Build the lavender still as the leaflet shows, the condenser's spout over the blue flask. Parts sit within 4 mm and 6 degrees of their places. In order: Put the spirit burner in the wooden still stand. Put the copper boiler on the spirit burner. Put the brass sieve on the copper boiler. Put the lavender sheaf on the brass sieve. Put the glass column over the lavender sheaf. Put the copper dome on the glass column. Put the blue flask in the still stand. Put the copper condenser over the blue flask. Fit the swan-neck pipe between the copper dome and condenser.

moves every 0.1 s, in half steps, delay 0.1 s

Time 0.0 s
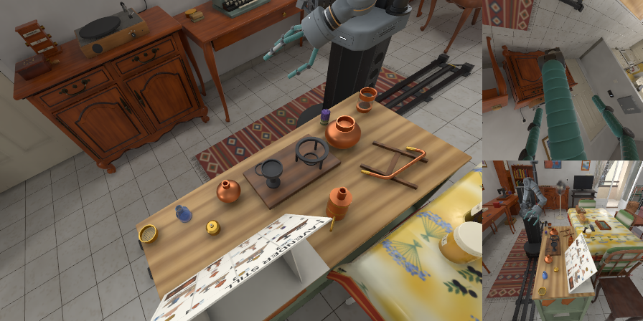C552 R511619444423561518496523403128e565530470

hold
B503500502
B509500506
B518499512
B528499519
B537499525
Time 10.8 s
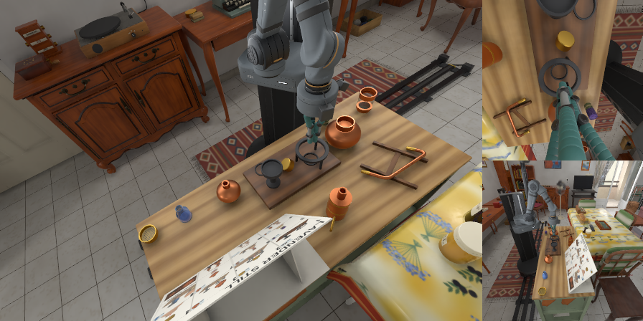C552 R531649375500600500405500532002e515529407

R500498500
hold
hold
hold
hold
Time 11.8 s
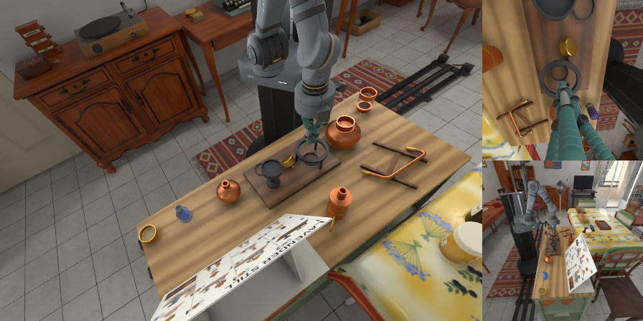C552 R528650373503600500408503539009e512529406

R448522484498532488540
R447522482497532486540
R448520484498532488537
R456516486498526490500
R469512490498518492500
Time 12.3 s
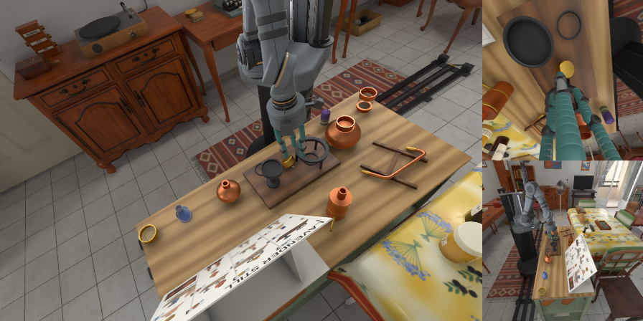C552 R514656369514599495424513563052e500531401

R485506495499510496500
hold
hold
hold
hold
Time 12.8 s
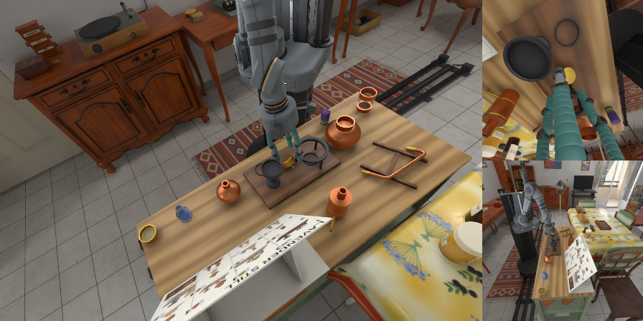C552 R512656369515599494427515566062e497531400

R502512502498500498500
R504524501496500499500
R502526500e493518485
R502524500
R502524500
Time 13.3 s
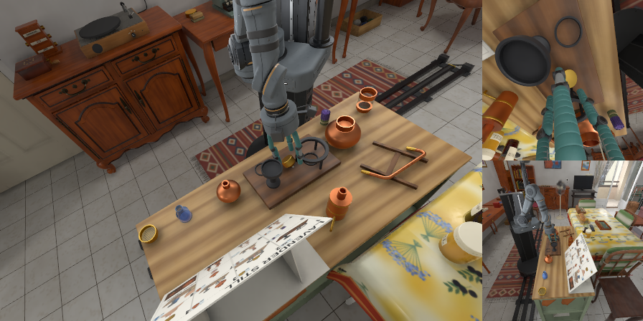C552 R513661369515599493427516566062e497534397

R504524497
R504522499
R504518499
R502510500
hold
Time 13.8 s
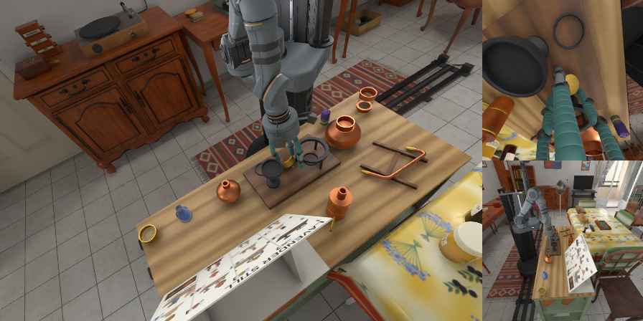C552 R514667369515599493427516566062e497539393

hold
hold
R500500500500500500486
hold
hold
hold
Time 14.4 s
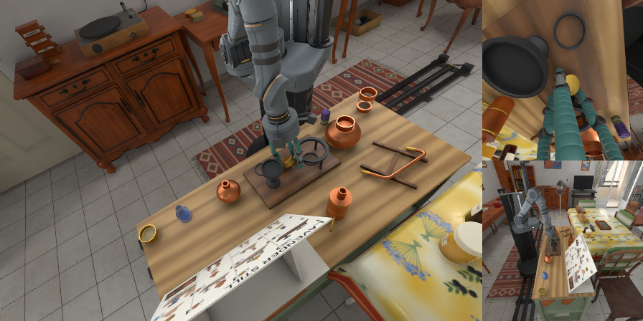C552 R514667369515599492427517566054e497539393

hold
hold
R495494505
R486484513500500500507
R483480516497500496500
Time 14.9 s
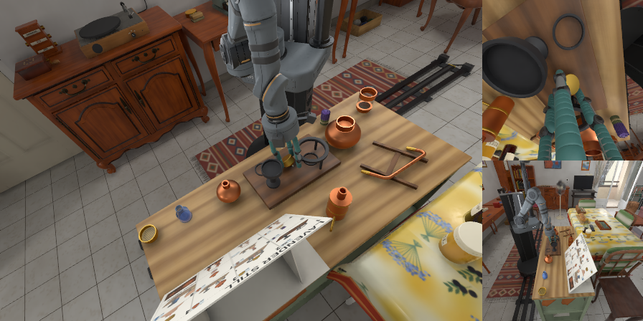C552 R513666370516598492427517566051e495538395

R483482516492500491500
R488488513487500486500
R493492507486500482500
R499496504486500480500
R498498502483500479500
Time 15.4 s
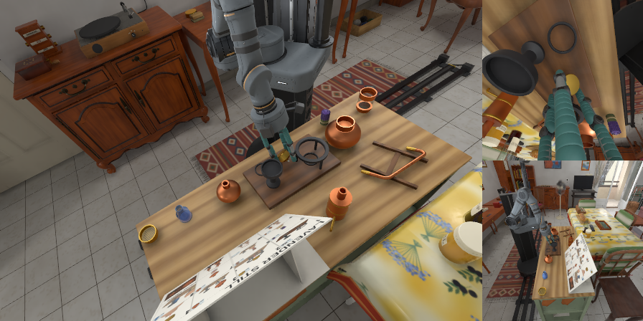C552 R510663373527595482430532564051e482541411

R499496504481500475500e457534570
R497494505478500474500
R496496501476500474500
R496498501476498472500
R494498501476498472500e468542525
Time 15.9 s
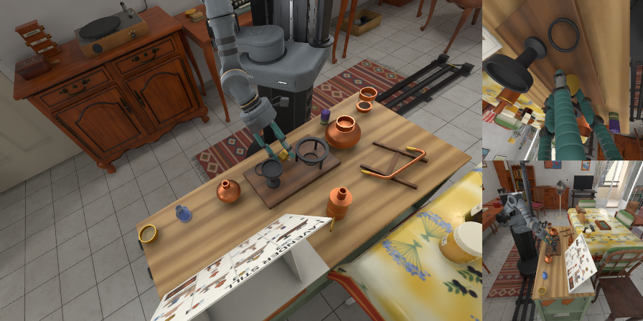C552 R509663374545583466439556556051e475549425

R492500502474500473500e464542505
R492500502474500473500e460546494
R492500502476500472500e456554486
R493500506476500472500e456558486
R493502506476500474500e456568483
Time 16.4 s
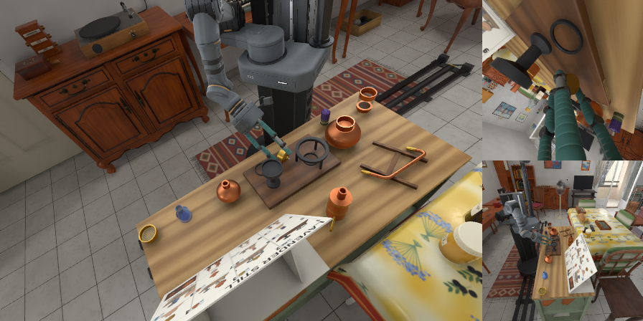C552 R508663375565555448459583537051e463565427

R493500504476500474500
R495500503476500472500
R495500503476500472500e459586478
R495504505476500472500
R495508503476500472500
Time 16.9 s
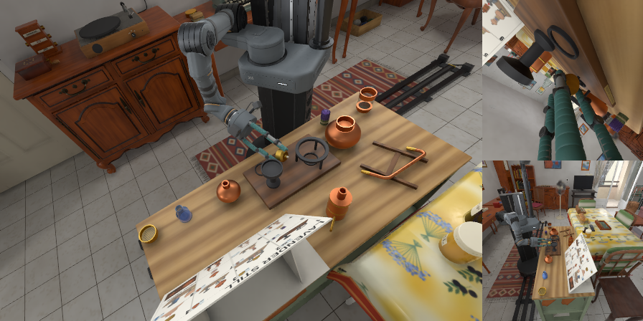C552 R507663376574528439479596519051e454581423

R495506505476500474500
R495506505479500476500
R495508503481500479500
R496506503486502482500
R498502502489502488500
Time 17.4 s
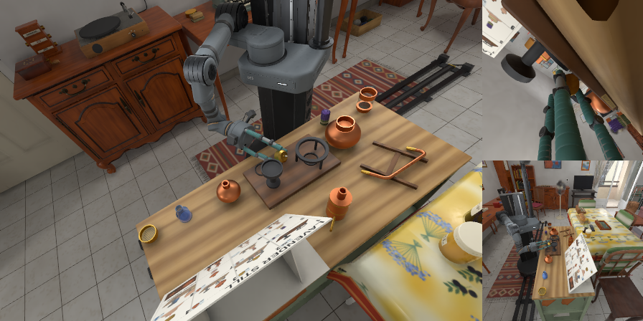C552 R505665377577496436503600497051e449610425

Re492520471
hold
hold
hold
R506504509
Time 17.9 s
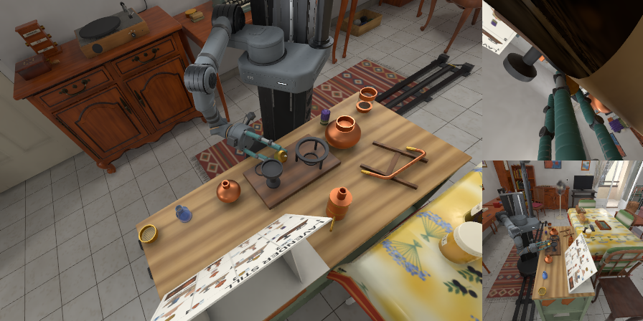C552 R505665377577492436506600495051e448612422

R510508510
R508508509502500502500
R501508506505500505500
R496506503506500509500
R496504501509498513500
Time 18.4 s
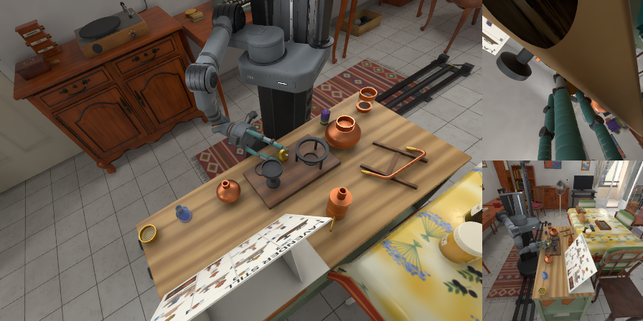C552 R506667379577497436502600498052e448611422

R498504500511500514500
R498504502513500516500
R498504502511500516500
R498502500511500514500
R500502500508500511500
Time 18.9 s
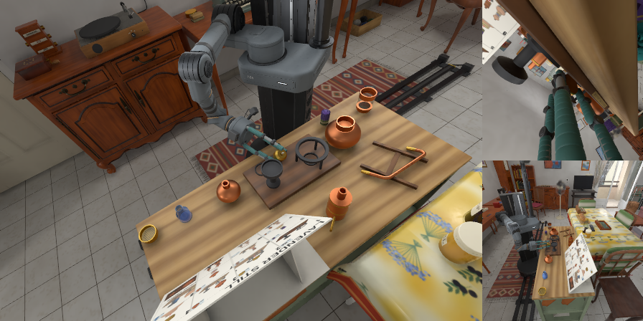C552 R506668380576514437489599508051e447601420

R500502500506500509500
hold
R500502500502500502500
hold
hold
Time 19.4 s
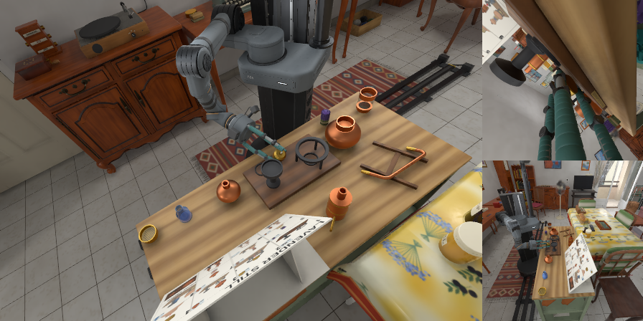C552 R506668380575520437484598512051e448595419

hold
R500500500500500502510
hold
hold
hold
R500492500
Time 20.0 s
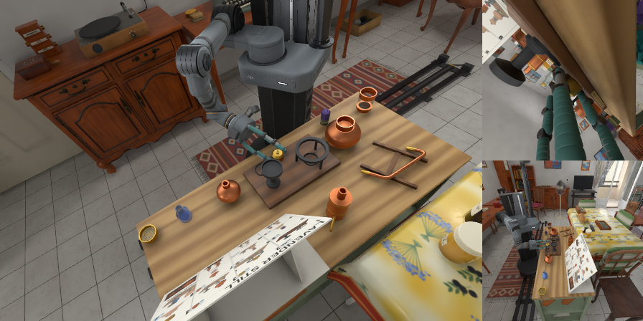C552 R506668380575521437483598512061e448594419

R496476503
R495464503500498502500
R495462505502494508500
R500470502503488516500
R504484499503484524500
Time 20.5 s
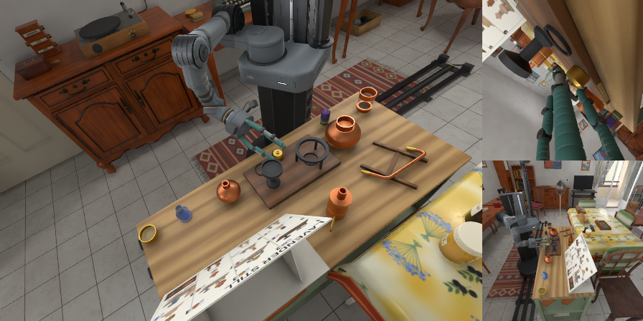C552 R505662381575524439480597513061e447586420

R504494499504482528500
R502496500504480530500
R502496500506480529500
R504496499506482529500
R504498501504482532500
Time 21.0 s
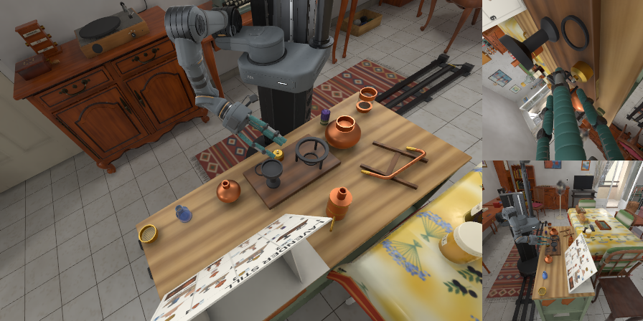C552 R505659381575548455451587511061e452563420

R502498502504480532500
R502496502506480531500
R504496499506480531500
R504498499504480530500
R502498502504480530500
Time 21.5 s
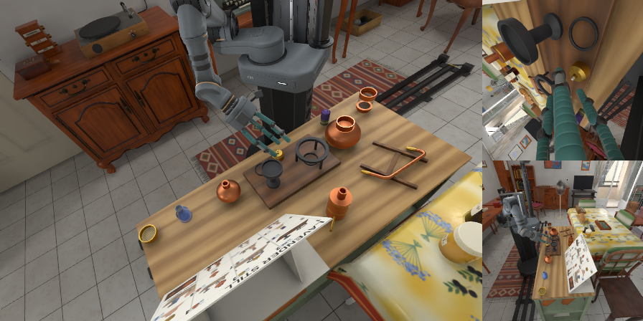C552 R506658381566569470428570504061e460551420

R500496502506480531500
R502496500506482531500
R502498500504482532500
R500498502504480532500
R500496502506480531500
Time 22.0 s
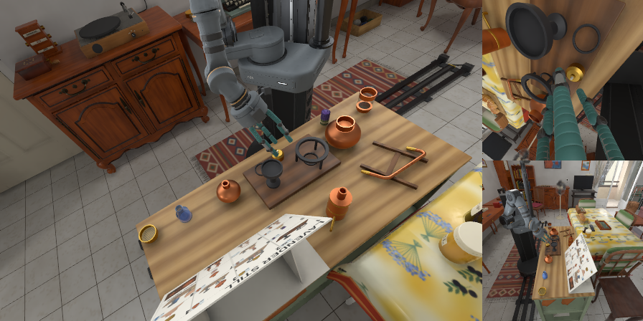C552 R506657381547587484412546492061e469540418

R502498502506480531500
R502498502506480531500
R500496502506480531500e551480477
R500498502506482531500
R498498502506482531500e548494484
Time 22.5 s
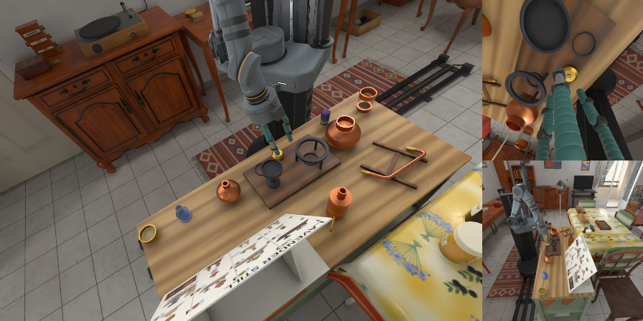C552 R506656381522597495405520476061e482533413

R498498502506484527500
R496498503502488522500
R496498501501492514500
hold
R498500500500500502500
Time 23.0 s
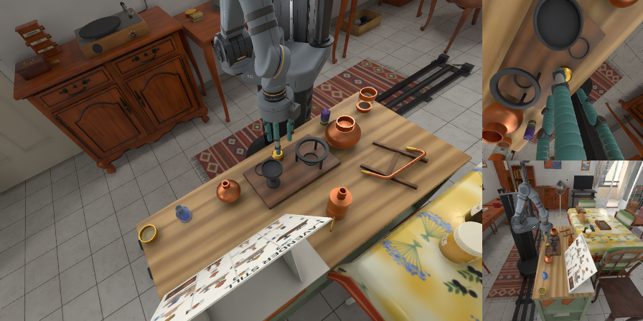C552 R506655380501600500407500463061e492532410

hold
hold
R496518499502500500467e500510488
R489534498502502500500e501520475
R489536496e505520473
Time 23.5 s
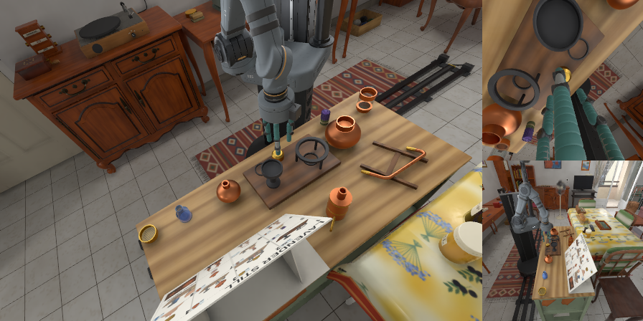C552 R505658381500600501407500463057e492534407

R495530497e507518476
R498528500e508514480
R498524500e505514485
hold
R500502500
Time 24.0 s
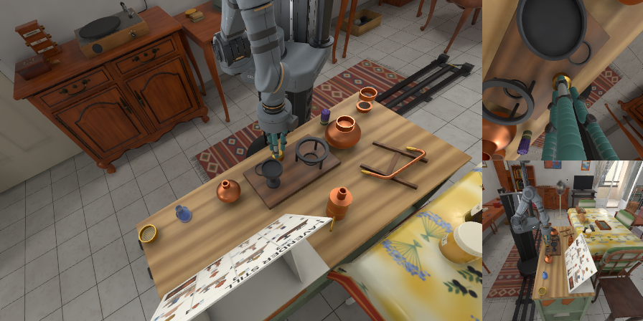C552 R504665380500600501407500464028e494538402

hold
hold
R500500500500500502472
hold
hold
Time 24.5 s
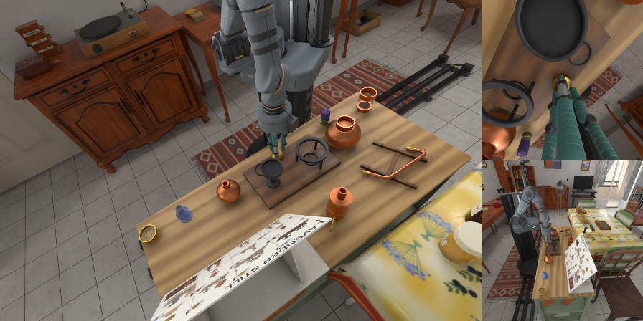C552 R504665380499600501407500464024e494538402

hold
hold
hold
hold
hold
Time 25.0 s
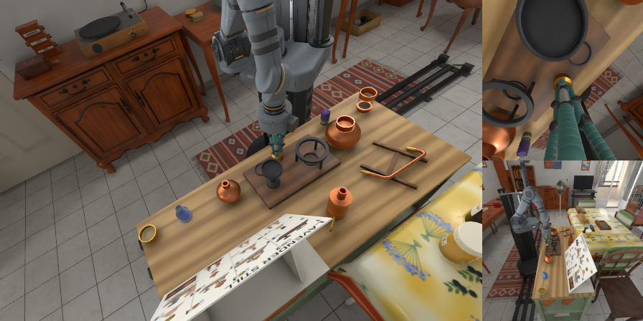C552 R504665380499600501407500464011e494538402

R500496500
R500476500
R504454499
R520438500
R538434498500500500500
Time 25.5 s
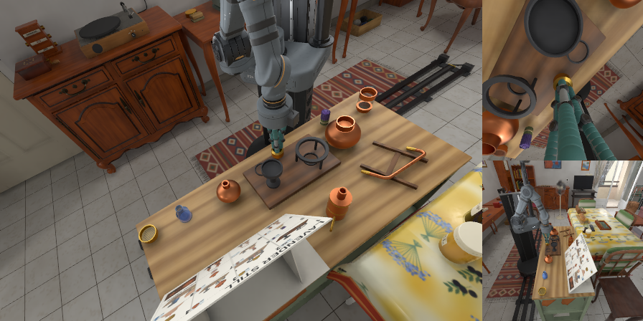C552 R505656380500600500407500464011e492533408

R564442491
R585454485
R592470479
R587484478
R564508485
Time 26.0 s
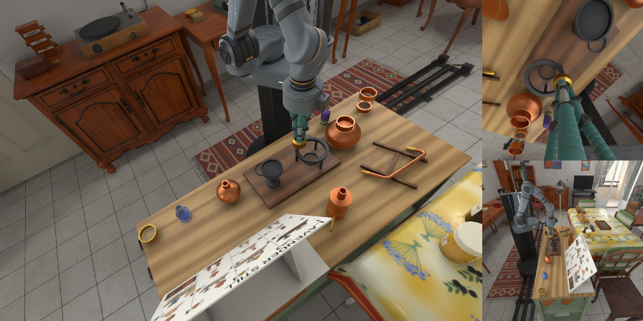C552 R526645375499600501407499464011e502532409

R540526494
R518520498
hold
R498500500
hold
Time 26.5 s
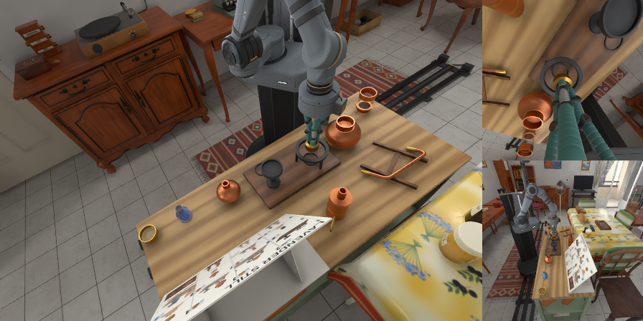C552 R532649374500600500407500464011e506533406

R500504500
R500518500
R500534498
R499542496
R500542498
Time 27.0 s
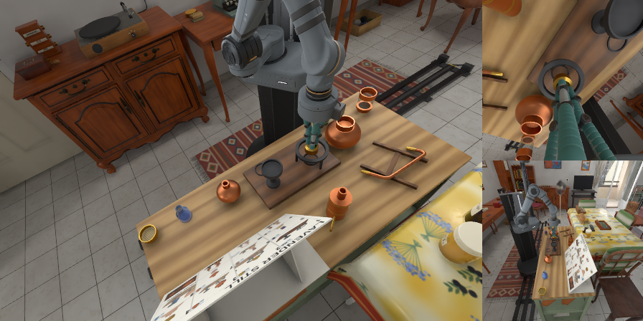C552 R532656374499600501407500464011e509536402

R500538498
R500532498
R500524500
R500518500
R500516500
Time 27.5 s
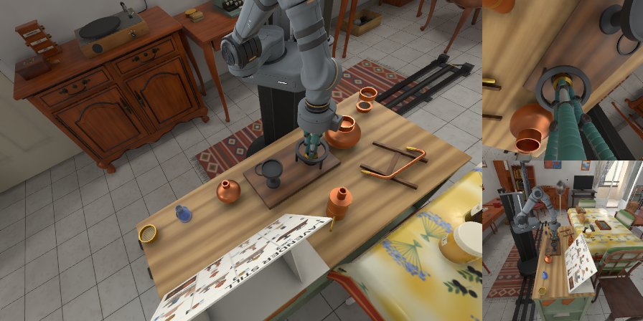C552 R532664374499600501407500464011e512540398

R500514500
hold
hold
R500504500502500500515
hold
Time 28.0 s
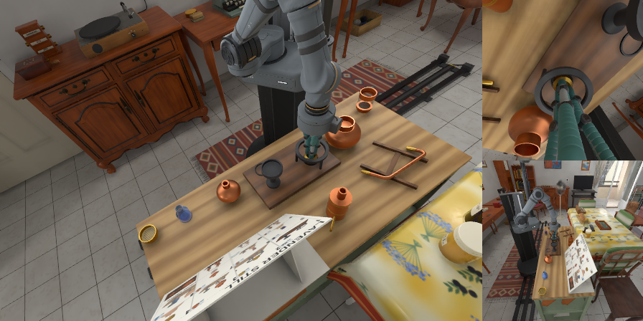C552 R532665374500600501407500464012e513542397

R500504500500500500500
hold
hold
hold
R500500500
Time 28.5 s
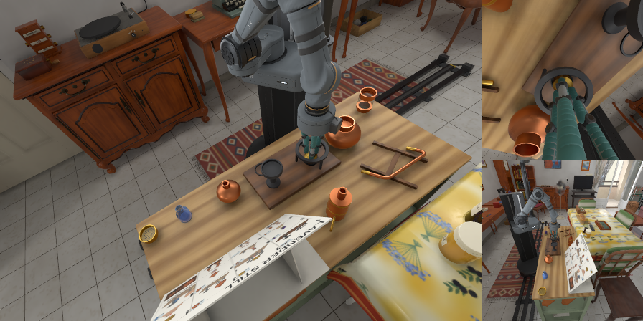C552 R532666374500600501407500464025e513542397

R500480500
R500458500
R498440500
R500436500
R500460500
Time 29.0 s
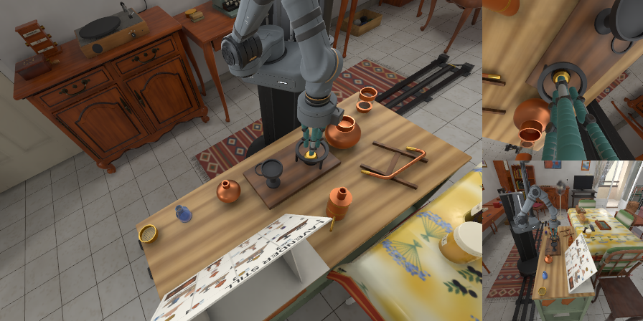C552 R532654374500600501407500464026e508535403

R500488500
hold
hold
R510496508502502491540
R520492516504506481540
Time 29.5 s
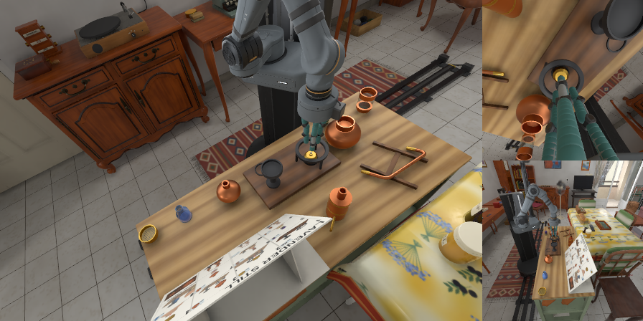C552 R532652374500600501407501464026e508535404

R523490524505510474540
R526488527506512470540
R530486529507512466540
R530486529507512464540
R530486529507512464536
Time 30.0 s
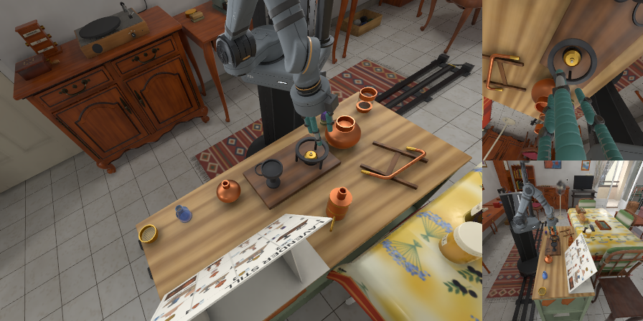C552 R539649381527596505407527474058e499533408

R530486529507512466500
R530486529507512466500
R530484529507512466500
R530484527507512464500
R530484527507512464500
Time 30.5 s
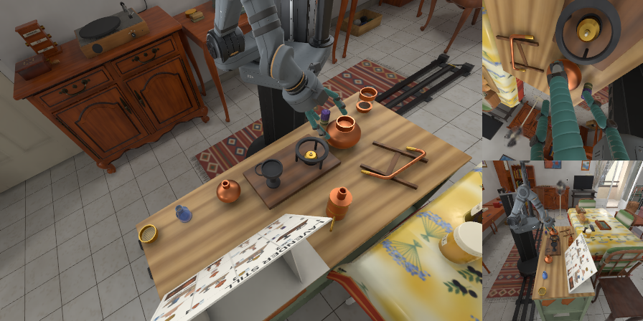C552 R548645390559581505420559488090e489537414

R530484525507512466500
R528486525508512468500
R520488520505510474500
R515492513504506481500
R508496509502502489500
